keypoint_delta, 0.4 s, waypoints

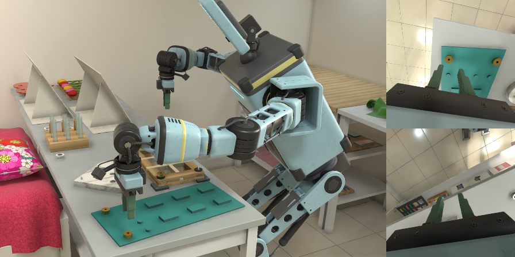R -101 620 2019, 0 100 0, 21 0 -98, 35. L -154 642 1115, 0 100 1, -40 -1 92, 35. Base. Camera 727, 1 34 94, 100 -3 0

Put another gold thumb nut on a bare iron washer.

R500500500 L499499494495501496503500500 B500500500
